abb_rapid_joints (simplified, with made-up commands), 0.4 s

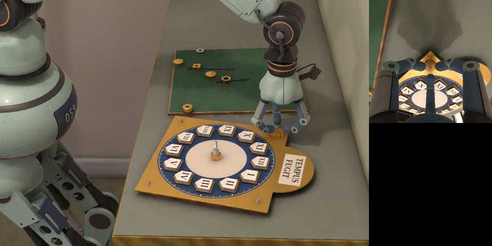R joints 10 50 70 2 54 71, 600 -108 34, -1 0 -100, 14 -99 0, 23, tips 0 -19 133, 17 9 133, -17 10 133. Torso joints 287. Base. Camera 597 -1147 781, -16 80 -57, 99 16 -5
MoveAbsJ [9.9,49.5,69.7,1.6,54.4,71.3], v10, fine, tool0;
g_MoveTo 23.0;
Set_thumb [0.0,-19.3,132.8];
Set_index [16.7,9.4,132.5];
Set_middle [-17.3,10.0,132.5];
Set_torso [287.4];
Set_base [0.0,0.0,0.0];

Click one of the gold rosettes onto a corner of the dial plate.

g_MoveTo 9.9;
Set_thumb [0.0,-14.2,132.9];
Set_index [10.3,5.9,132.6];
Set_middle [-10.9,5.7,132.6];
Set_base [-0.1,0.2,0.0];
